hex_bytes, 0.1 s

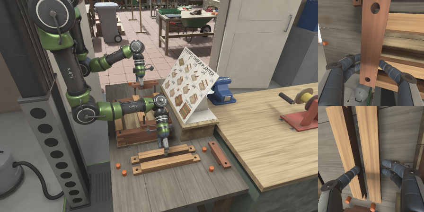R 31 753 672, 5 97 -22, -24 22 95, 51, tips 0 -35 145, 12 34 147, -12 34 147. L -113 610 1073, -5 97 22, 26 22 -94, 32, tips 0 24 144, 12 -25 146, -12 -25 146. Base. Camera 1626, 0 59 81, 100 -1 0

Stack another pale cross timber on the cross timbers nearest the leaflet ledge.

803812840800800800AAD8008138008007EE8008007EE800800807836800800800DC3800800800800800800800800800800800800
